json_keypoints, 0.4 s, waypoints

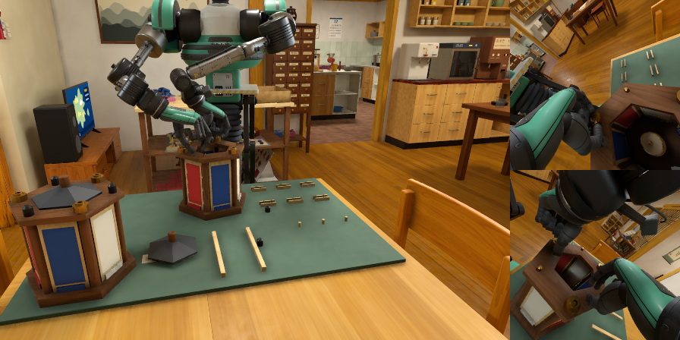R 502 -45 212, -4 24 -97, -20 95 25, 15, tips 15 32 124, 24 62 125, 6 62 125, -10 40 66, -21 39 60. L 362 -5 194, 0 0 -100, 67 -74 0, 14, tips 18 -27 107, 17 -67 109, 7 -45 63, -10 -43 56, -22 -42 51. Base. Camera 1404 95 468, -94 2 -34, 2 100 0
{"right": {"points": [507.1, -74.5, 328.4, 505.6, -61.7, 207.8, 498.8, -28.6, 216.4], "thumb": [15.0, 32.1, 123.9], "index": [23.7, 61.9, 125.5], "middle": [6.2, 62.0, 125.4], "ring": [-9.6, 40.5, 66.3], "little": [-20.8, 39.3, 59.8]}, "left": {"points": [361.4, -4.7, 314.3, 373.3, -17.5, 194.3, 350.2, 8.0, 194.3], "thumb": [18.3, -26.8, 107.2], "index": [17.1, -67.3, 108.9], "middle": [6.6, -45.1, 63.2], "ring": [-10.3, -43.0, 56.2], "little": [-21.8, -42.3, 50.7]}, "base": [0.0, 0.0, 0.000]}

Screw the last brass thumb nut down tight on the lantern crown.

{"right": {"points": [507.5, -76.2, 315.9, 506.7, -71.3, 193.3, 496.8, -22.7, 206.1], "thumb": [13.2, 16.2, 126.5], "index": [23.8, 62.0, 125.5], "middle": [6.2, 62.1, 125.4], "ring": [-9.7, 40.6, 66.2], "little": [-21.3, 38.8, 59.6]}, "left": {"points": [364.8, -4.0, 313.3, 385.9, -4.8, 193.4, 345.2, -3.9, 193.2], "thumb": [17.2, -22.3, 106.7], "index": [16.4, -71.8, 107.9], "middle": [6.6, -44.9, 70.0], "ring": [-10.3, -41.2, 61.4], "little": [-21.4, -40.2, 54.8]}, "base": [-0.1, 0.1, 0.000]}
